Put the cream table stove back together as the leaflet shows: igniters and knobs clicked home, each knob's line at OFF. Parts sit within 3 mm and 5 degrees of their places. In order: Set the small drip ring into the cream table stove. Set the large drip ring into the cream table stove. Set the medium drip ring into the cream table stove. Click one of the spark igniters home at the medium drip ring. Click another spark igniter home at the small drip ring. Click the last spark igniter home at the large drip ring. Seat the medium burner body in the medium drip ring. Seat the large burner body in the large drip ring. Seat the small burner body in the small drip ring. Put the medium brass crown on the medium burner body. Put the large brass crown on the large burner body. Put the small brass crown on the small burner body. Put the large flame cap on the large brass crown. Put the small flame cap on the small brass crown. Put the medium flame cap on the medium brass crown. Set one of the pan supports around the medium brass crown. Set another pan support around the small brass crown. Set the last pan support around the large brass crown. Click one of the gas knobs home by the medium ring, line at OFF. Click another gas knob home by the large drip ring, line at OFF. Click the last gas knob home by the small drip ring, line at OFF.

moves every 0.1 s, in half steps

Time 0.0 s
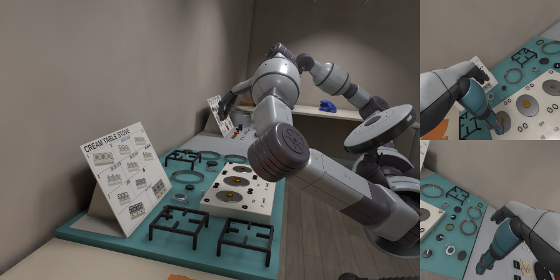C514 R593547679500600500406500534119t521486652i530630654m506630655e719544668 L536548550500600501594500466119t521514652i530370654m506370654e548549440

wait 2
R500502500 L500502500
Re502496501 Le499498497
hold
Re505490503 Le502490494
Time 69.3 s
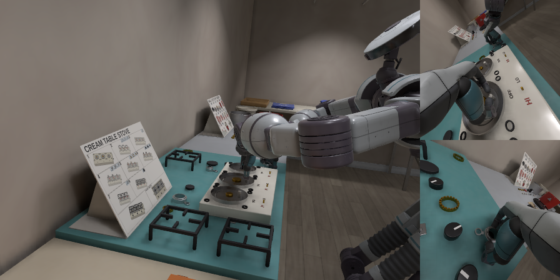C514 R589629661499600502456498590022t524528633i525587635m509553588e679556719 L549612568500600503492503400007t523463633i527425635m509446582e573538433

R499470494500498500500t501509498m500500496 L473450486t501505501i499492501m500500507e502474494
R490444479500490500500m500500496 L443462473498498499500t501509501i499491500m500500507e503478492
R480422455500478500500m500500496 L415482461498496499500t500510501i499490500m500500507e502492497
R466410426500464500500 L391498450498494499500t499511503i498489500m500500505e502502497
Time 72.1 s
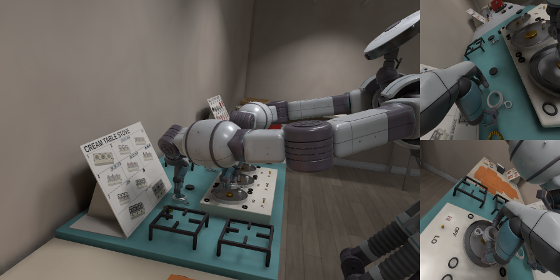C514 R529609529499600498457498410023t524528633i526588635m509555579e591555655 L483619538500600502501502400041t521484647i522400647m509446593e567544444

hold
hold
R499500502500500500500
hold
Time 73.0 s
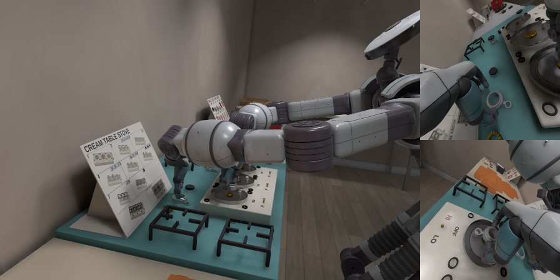C514 R529610529499600498457498410023t524528633i525588635m509555579e591556655 L483620538501600502501502400041t521484647i522400647m509446593e566544444

R496506502499504497500 L500512500
R496506502 L500510500
R497508501 L501510498
R500508500e500498500 L501510498
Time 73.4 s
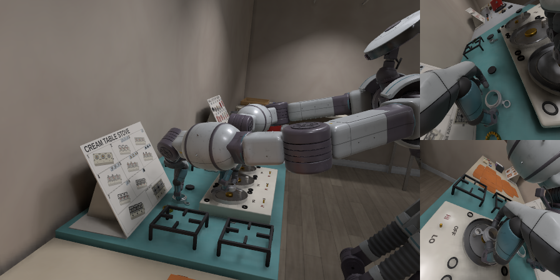C514 R529611529501600498455498410023t524528633i526588635m509555579e591557654 L483623538501600502501502400041t521484647i522400647m509446593e566545445

R500510500e500498500 L498512499
R500510500 L499510502
R500512500 L500512500
R500510500 L500510500
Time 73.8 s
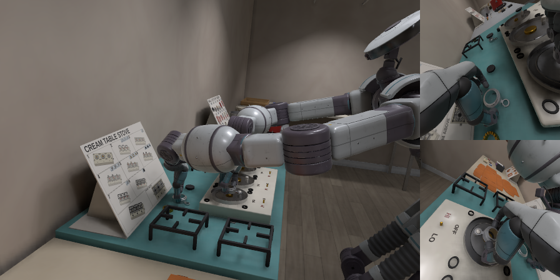C514 R529614529500600498455498411023t524528633i526588635m509555579e592557654 L483625538501600502501502400041t521484647i522400647m509446593e566546445

R500510500 L500510500
R502510501 L500510500
R502510501 L500510500
R500510500 L500508500
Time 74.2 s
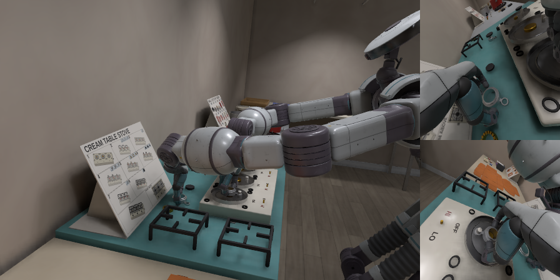C514 R529616529500600498455498411023t524528633i526588635m509555579e592559654 L483627538501600502501502400041t521484647i522400647m509446593e566548446

R500512500
R500512500
R500512500
R500508500
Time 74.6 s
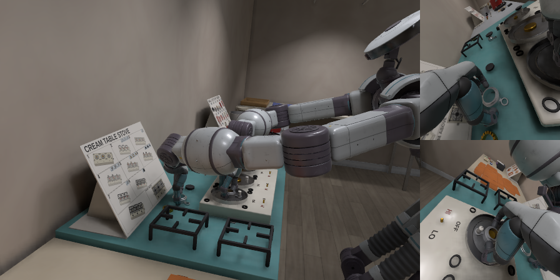C514 R529618529500600498455498411023t524528633i526588635m509555579e592560654 L483627538501600501501501400041t522484647i522400647m509446593e566548446

hold
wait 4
R500502500t501504499i500496499 L500510500t501497494i501504494
R500500500t500499500i500499500 L500518500t502493488i502507488
R500498500i500501500 Lt503490488i503509489
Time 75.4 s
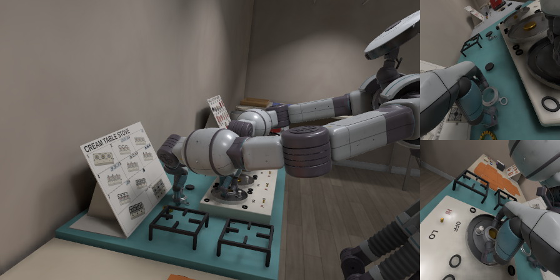C514 R529618529500600498455498411024t525528633i525588635m509555579e592560654 L483628538501600501501501400035t522481641i523405641m509446593e566548446

R500496500t500499500 Lt502495492i502504494
R500496500t500499500i500501500 Lt500500502i500501501
R500494500t500499500i500501500 L500498500t499498503i500505501m500500497
R500492500t499495502i499504501 Lt499493503i500509500m500501496
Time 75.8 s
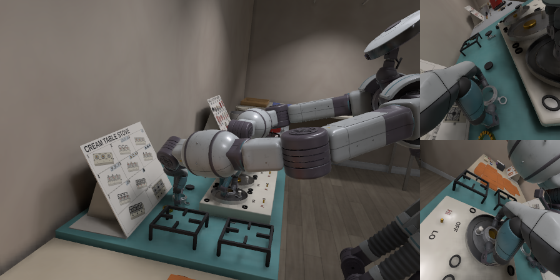C514 R529617529500600498455498411026t524526634i525590635m509555579e592560654 L483629538501600502501502400031t524478637i524406638m509446593e566549446

R500488500i499504501 L500498500t500490499i501510498
R500480500t500497501m500500502 L500486500t501490497i501509497m500500496
R499470502t500502498i500499499m500499514 L500470500m500500496e500480493
R498464511500502500500t500502499i500498500m500499513 L500442500m500500496e502468487
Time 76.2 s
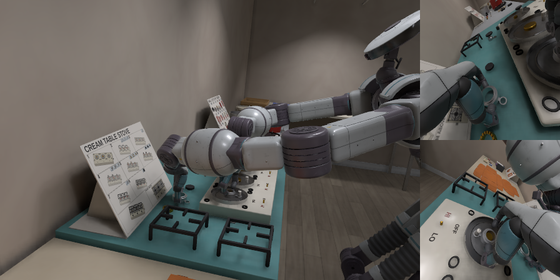C514 R529613529500600498455498410031t524522635i524593636m509555583e592558654 L483627538501600502501502400029t523477638i524408637m509446587e566547445

R496466527t500505499i500495499m500500508 L502422501m500500496e500462486
R492478555500504500500t500502500i500498500m500500503e513480541 L500412500e500460486
R485492582500506500500t500503499i500497499m499500500e526486557 L501418503m500500496e501464488
R478500606500510500500t500498500i500501500m500500501e539492570 L499440502e500474493
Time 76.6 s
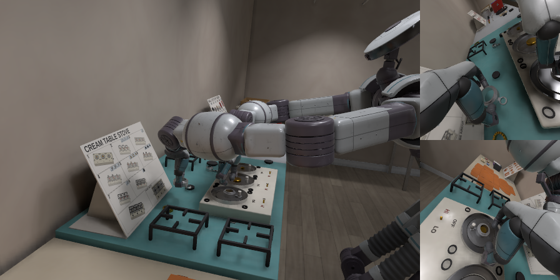C514 R527608539500600498453498412025t524526634i525590635m509554592e594554662 L483610538500600502501502400029t523477637i524408637m509446583e566540443

R477502618500510500500t500500499m500500501e546496575 L499466502m500499497
R477500622500510500500i500501500e548494574 L502490501
R477500622501510498500e549492570 L503496502500498500500
R478500621501512498500e548492564 L513500506500496500500m500499498
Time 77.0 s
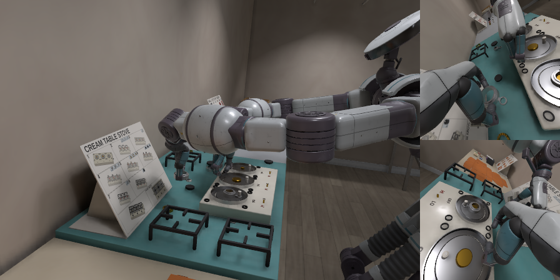C514 R523608563500600498447498415026t524526633i525590635m509554593e604553677 L484606538501600501501501400030t523477637i524408637m509445580e567538442

R477500622500512500500e549490563 L525500513500494500500
R477498622500510500500 L542500524500490500500
R477498622500510500500 L555498533500486500500
R477500622500510500500 L563498539502484501500
